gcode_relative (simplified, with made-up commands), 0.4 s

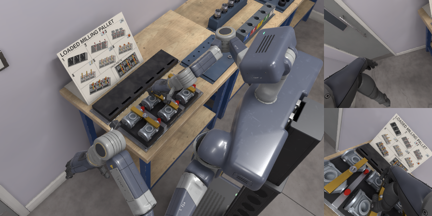R 459 -58 102, 1 0 -100, 100 9 1, 29, tips 16 16 107, 16 77 107, 6 43 74, -10 40 63, -22 40 58. L 403 438 271, -13 7 -99, -93 -35 10, 96, tips 15 12 123, 21 -106 124, 4 -106 125, -13 -107 122, -28 -104 102. Base. Camera -4 662 1215, 31 -50 -81, -83 -56 3

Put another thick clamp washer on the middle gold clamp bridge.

T1 G91 G1 X-19.7 Y-95.8 Z3.4 A-0.1 B-0.1 C-4.2 S29.2
T1 M100 (index) -1.1 -0.4 -0.1
T1 M100 (ring) 0.0 -0.1 1.4
T1 M100 (little) 0.8 0.0 0.9
